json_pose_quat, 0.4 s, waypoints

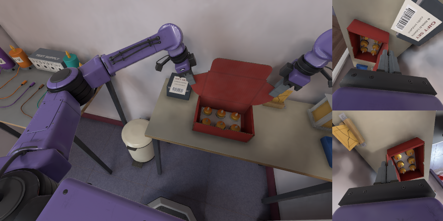R 634 -251 180, 4 18 -98, -98 18 -1, 6. L 617 66 165, 12 -44 -89, 96 27 0, 6. Base. Camera 120 22 618, 56 18 -81, 30 -95 0
{"right": {"position": [0.634, -0.251, 0.180], "rotation": [0.074, -0.638, 0.764, 0.058], "gripper": 0.006}, "left": {"position": [0.617, 0.066, 0.165], "rotation": [0.187, 0.589, 0.774, -0.140], "gripper": 0.006}, "base": [0.000, 0.000, 0.000]}

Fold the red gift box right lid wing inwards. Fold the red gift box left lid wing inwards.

{"right": {"position": [0.618, -0.245, 0.179], "rotation": [0.086, -0.497, 0.862, 0.043], "gripper": 0.000}, "left": {"position": [0.597, 0.056, 0.165], "rotation": [0.210, 0.445, 0.864, -0.106], "gripper": 0.000}}
